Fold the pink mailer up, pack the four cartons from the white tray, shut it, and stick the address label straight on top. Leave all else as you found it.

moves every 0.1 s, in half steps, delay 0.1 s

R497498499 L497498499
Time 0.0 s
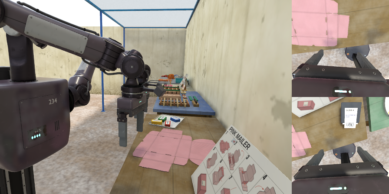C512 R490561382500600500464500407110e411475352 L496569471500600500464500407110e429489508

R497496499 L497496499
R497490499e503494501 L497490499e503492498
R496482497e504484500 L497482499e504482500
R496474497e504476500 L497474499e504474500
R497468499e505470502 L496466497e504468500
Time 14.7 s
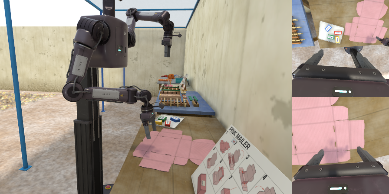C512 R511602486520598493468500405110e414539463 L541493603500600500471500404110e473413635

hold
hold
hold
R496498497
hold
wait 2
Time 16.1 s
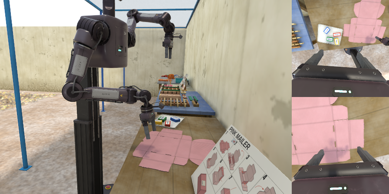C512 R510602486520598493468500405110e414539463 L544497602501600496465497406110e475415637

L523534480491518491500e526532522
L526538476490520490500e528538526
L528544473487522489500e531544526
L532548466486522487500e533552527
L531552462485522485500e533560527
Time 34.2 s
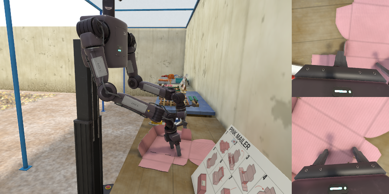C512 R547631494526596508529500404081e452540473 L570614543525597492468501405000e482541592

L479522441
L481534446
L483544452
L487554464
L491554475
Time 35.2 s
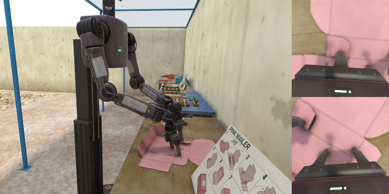C512 R547631494526596508529500404081e452540473 L560627528525596492468500405000e482541587

R491514496 L441492521500504500540
R491498496 L452500504502516499540
R483480491499502503469 L466504484500530500540
R459470475502514508500 L471504477500538500540
R426472457503528514460 L471504477500538500540
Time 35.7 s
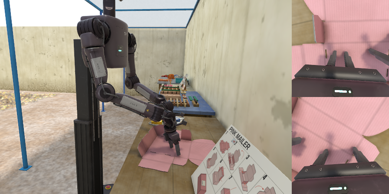C512 R545628492524597507527501404081e450541473 L549627529523596488454500411032e475541594

R409478448504532516460 L469504478500538500540
R406480447505532518460 L472506479500536500540
R406484450503534517460 L484512488500522500537
R405490452500534516466 L495522496
R400496460497532515500 L496528505
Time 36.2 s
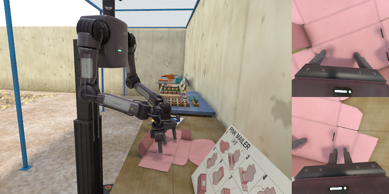C512 R520622478511599505495506400012e430542474 L543629524519597482431501428104e477541595

R396502466496530514500 L491528509
R396506469495528512500 L491528512
R406506470494526510500
R446502485497516506500
R482500496
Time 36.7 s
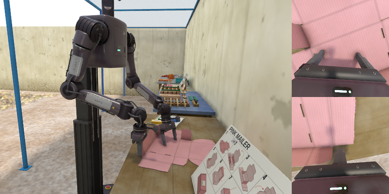C512 R493623469501600500469500405000e410539476 L543631524520596480430500428105e477541595

hold
R503500501
hold
hold
R503500501
R504500503
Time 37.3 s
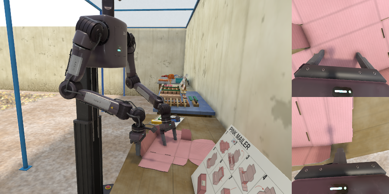C512 R493623469500600500468500405000e408538476 L543631524520596480430500428105e477541595

R504500503
hold
hold
R501500502
R482502517
R451506543
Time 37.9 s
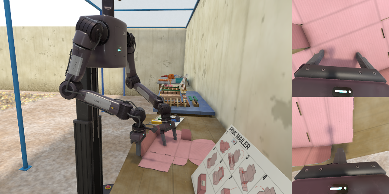C512 R493623470501600500468500405000e408538476 L543631524520596481430500428105e477541595

R461508561
R513506564
R563498543
R588490506
R595484502
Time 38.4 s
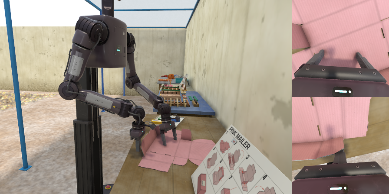C512 R495624482501600500468500405000e408538473 L543631524520596480430500428105e477541595

R591478527
R576482558504500500500
R556494583511500496500
R521512591518500492500
R480530587525500491500
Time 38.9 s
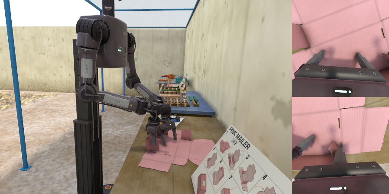C512 R515621496502600506469506405000e427542478 L543631524520596481430500428105e477541595

R463530562521500493500
R479514528
R510500490500500496500
R539494455493502492500
R556492437491504489500
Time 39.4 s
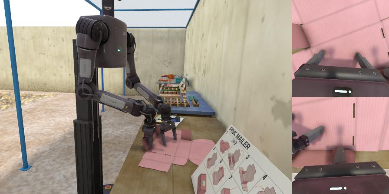C512 R514625502509598515469517406000e424541485 L543631524520596480430500428105e477541595

R560490430490502487500
R556492428489502488500
R548496423488502491500
R543498421487500493500
R539500419485500494500
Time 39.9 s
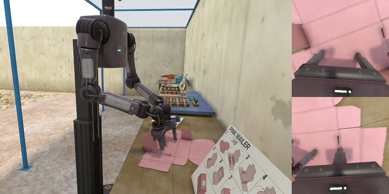C512 R527623483518598506469511406000e430542480 L543631524520596481430500428105e477541595

R538500417487502493500
R537502418487502493500
R539510426488500495500
R541522434489500497500
R535524455494500497500
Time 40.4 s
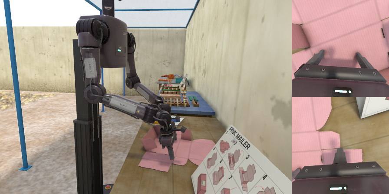C512 R538625461523597494468502405000e439542471 L543631524520596481430500428105e477541595

R517512481496500497500
hold
hold
hold
hold
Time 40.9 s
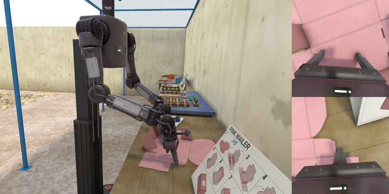C512 R541628457525597492468500405000e444541468 L543631524520596481430500428105e477541595

R501510502
R500520504
R502520508
R505512509
R502506508
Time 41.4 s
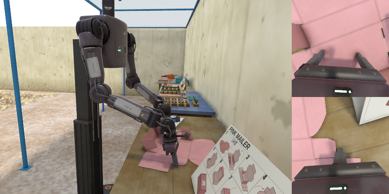C512 R542631458524597491468500405000e446541469 L543631524520596481430500428105e477541595

hold
R502504512
R505504518
hold
R504500516
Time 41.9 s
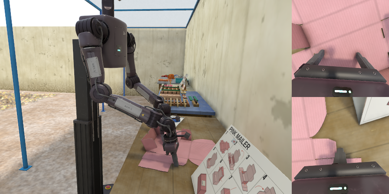C512 R542631459524597491468499405000e447541469 L543631524520596481430500428105e477541595

R502490512
R502476512
R504466516
R505466518
R507468521
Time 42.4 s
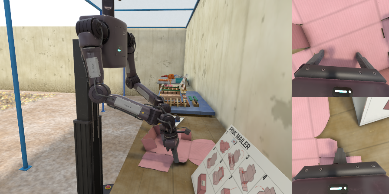C512 R542626460524597491468499405000e445541469 L543631524520596481430500428105e477541595

R508470523
R507472526
R510474531
R514470542
R519468558
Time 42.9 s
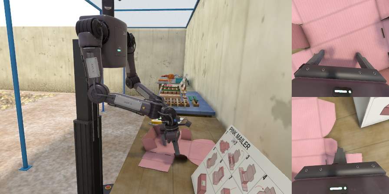C512 R544618465524597491468499405000e444542470 L543631524520596481430500428105e477541595

R522480568
R522496568
R523510563
R520524560
R518534552
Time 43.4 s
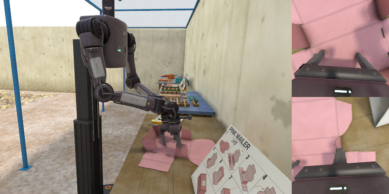C512 R550617483524597491468499405000e451540474 L543631524520596481430500428105e477541595

R515544547
R511554537
R507556526
R502534512
R504506503
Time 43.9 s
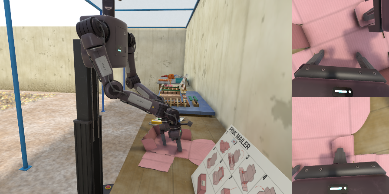C512 R553629492524597491468499405000e459538479 L543631524520596481430500428105e477541595

R523484485
R543466467
R552464453500500496500
R548472446497500490500
R529484438496500489500
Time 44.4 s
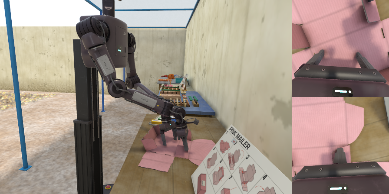C512 R563622483528596491468500405000e465535477 L543631524520596481430500428105e477541595

R512492439497500490500
R502498462499500494500
R500500488
hold
hold
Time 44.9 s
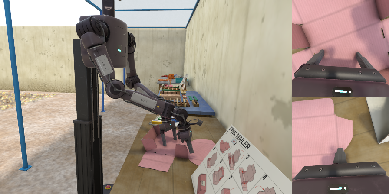C512 R565621474532594490468500405000e463536473 L543631524520596481430500428105e477541595

hold
hold
R498500501
hold
hold
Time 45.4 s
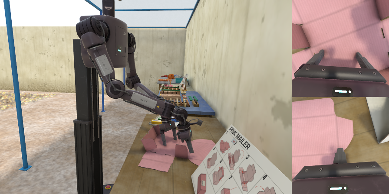C512 R564621474532594489468500405000e463536473 L543631524520596481430500428105e477541595

hold
R482492505e478508489
R465480511
R459470513
R459466516
R454470516
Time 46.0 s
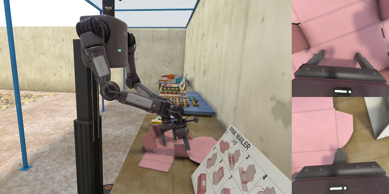C512 R559617476533594489468500405000e455539471 L543631524520596481430500428105e477541595

R451474518
R443484520499500503500
R440494520
R440506520
R442516519
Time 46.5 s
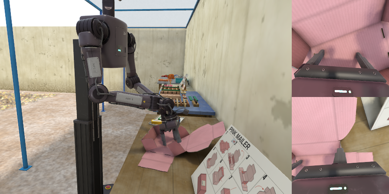C512 R547609480534593489468500405000e442542468 L543631524520596481430500428105e477541595

R443528518
R450534517
R469530510
hold
hold
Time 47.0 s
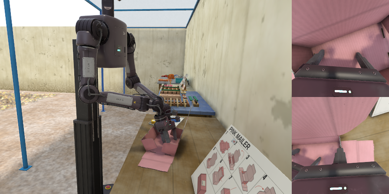C512 R534612485533594489468500405000e432542466 L543631524520596480430500428105e477541595

hold
R501512497 L490504510503482501479
L490480510501468497460e477500517
L493456504497464495460e477498520
L496440500496464493460
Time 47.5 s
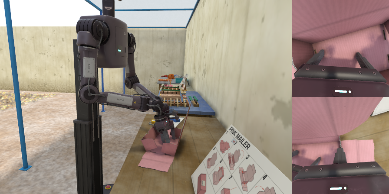C512 R534612485532594489468500405000e432542466 L542629525523596483439501421105e475541597

L495436503495464491500
L493434508493466488460
L490430524491476480460
L487430539489488472476
L495450560489496467500
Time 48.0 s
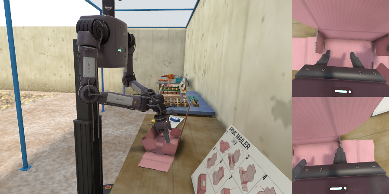C512 R534612485532594489468500405000e432542466 L540611528538591486466500406065e469539607

L506478577490500466500
L512516578491500471506
L509548566491500475500
L496576539496500484500e495498503
L489588513
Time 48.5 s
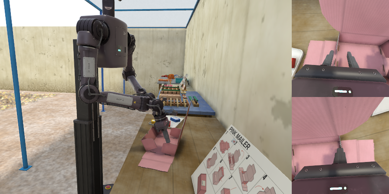C512 R534612485532594489468500405000e432542466 L541609546562576479468500405044e466529626

L499564498
L511534491
L522516490
L525508491
L525510491
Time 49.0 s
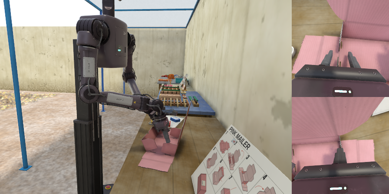C512 R534612485532594489468500405000e432542466 L543623547564574479468500405050e468533620

L525510491
L513508495
hold
hold
hold
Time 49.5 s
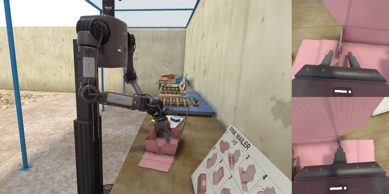C512 R534612485532594489468500405000e432542466 L548625545563574479468500405050e470535617

R490518499 L505506497
R483522503 L512508493500502500460
R487520501 L509506495500502500460
R498514497 L502502499499500498460
hold
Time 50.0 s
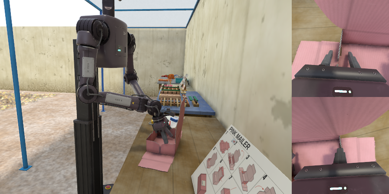C512 R532614486532594489468500405000e430542466 L550626544563574478467500405050e471535616

L498502501500500500460
L500502500500500500467
hold
hold
hold
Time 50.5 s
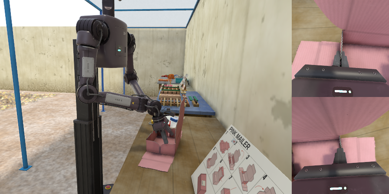C512 R532614486532594489468500405000e430542466 L550625544563574478468500405003e471535615

hold
R500506491
R485484469
R470466446501500502500
R458482429502500503500
R454512418502500503500
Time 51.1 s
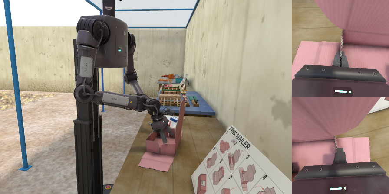C512 R529610480532594489468500405000e425541464 L550625544563574478468500405002e471535616

R456528412501500506500
R456530412501500506500
R456532412501500506500
R459536418503500505500
R468552435502500503500
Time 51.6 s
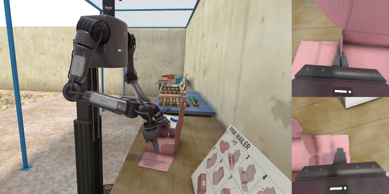C512 R515617454526596491469500405000e415540468 L550625544563574478468500405002e471535616

R477566458
R488544479
R497514495
hold
hold
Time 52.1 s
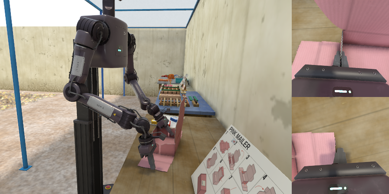C512 R512628446525596492469500405000e416540467 L550625544563574478468500405002e471535616

hold
hold
R497510504501502502500
R495520507
R497518511
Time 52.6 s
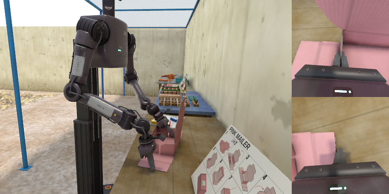C512 R511630446524597492468500405000e417540467 L550625544564574478467500405002e471535616

R500512509
hold
R501504506
R503504510
R504504516
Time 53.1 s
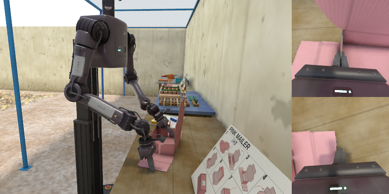C512 R511631447524597491467500405000e417540467 L550625544563574478467500405002e471535616

R505504518
R504502516503498498500
R506492515515498494500
R504480511528500489500
R502472508534500488500
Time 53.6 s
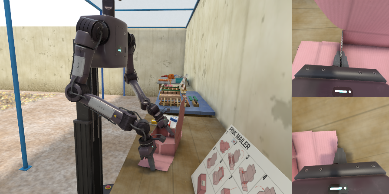C512 R512630449526596497468506406000e418540469 L550625544564574478468500405002e471535616

R499474507534500488500
R498478505533500489500
R498482505533500489500
R501484506533500489500
R502486508533500489500
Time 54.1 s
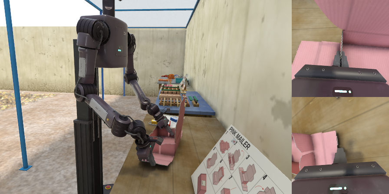C512 R512624450537589527470539413000e425542476 L550625545564574478468500405002e471535616

R501488511532500487500
R501488511530498488500
R500492509519498494500e505496456
Re479494454
Re471494457
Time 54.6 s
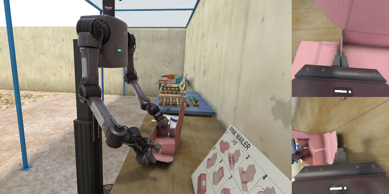C512 R513621451544577547474560425000e433542469 L551625545564574478468500405002e471535616

Re471492457
Re473490456
Re476486454
R502500508502500499540e483486457
R504500520510500497540e497490470
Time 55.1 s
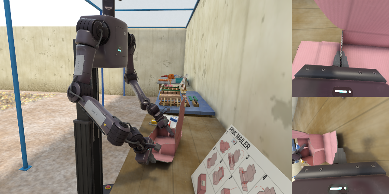C512 R513621451544577547474561425000e425539457 L550625545564574478468500405002e471535616

R511494535513500495540e507498492
R523474549502498499540
R528458551488500502540
R515454540478506498533
R502462536476510490500
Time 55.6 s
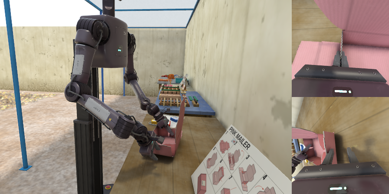C512 R517614461546577544474559423058e420539458 L551625544564574479468500405002e471535616

R503470537481514483500
R513476543488516479500
R524480555494512485500
R533486564495506491500
R541502566
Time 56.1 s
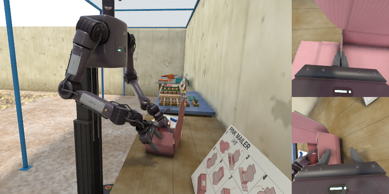C512 R521608473559574531473555421062e409538471 L550625544564574478468500405002e471535616

R541514562
R530518550
R517518539500502500496
R512516539 L494504497
R511512540497498499493
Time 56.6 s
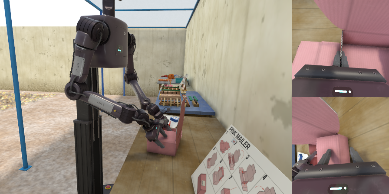C512 R529612486560574530472554421062e413540477 L551625545564574479469500405002e471535616

R507512526484498504500
R503514510474500510489
R502516499469502510500
R500516496467500511496
R500516496467500511500
